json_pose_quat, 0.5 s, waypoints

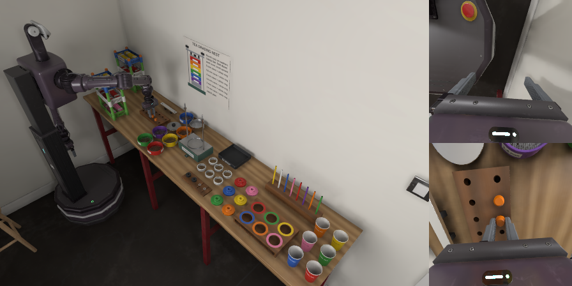R 506 -341 830, 0 0 -100, -99 14 -1, 20. L 74 293 393, 0 0 -100, 0 100 0, 110. Base. Camera -569 -1814 2101, 58 48 -66, 63 -78 0
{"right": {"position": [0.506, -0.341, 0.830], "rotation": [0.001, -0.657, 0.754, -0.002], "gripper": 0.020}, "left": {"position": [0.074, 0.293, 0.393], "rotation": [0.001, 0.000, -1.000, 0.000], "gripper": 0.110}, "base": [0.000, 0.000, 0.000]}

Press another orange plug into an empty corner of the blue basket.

{"right": {"position": [0.441, -0.256, 0.995], "rotation": [0.002, -0.649, 0.761, -0.001], "gripper": 0.000}}
